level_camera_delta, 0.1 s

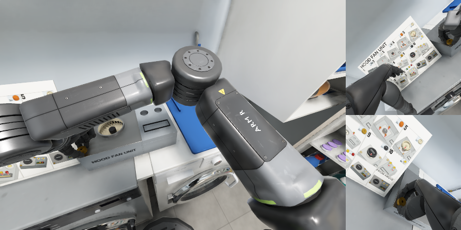R -270 335 193, -1 100 -1, -32 1 95, 18, tips 14 31 124, 24 64 125, 6 63 125, -10 43 56, -22 42 51. L -487 241 25, 0 100 0, 25 0 -97, 96, tips 15 12 123, 21 -106 124, 4 -106 125, -13 -107 122, -28 -104 102. Base. Head -20 35. Camera 444, 3 67 74, 100 -5 0

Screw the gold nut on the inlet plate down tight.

R499500499500559499485t503509498i499494499m500497499r500500500l500500500 L500500500500500500500 B500500500
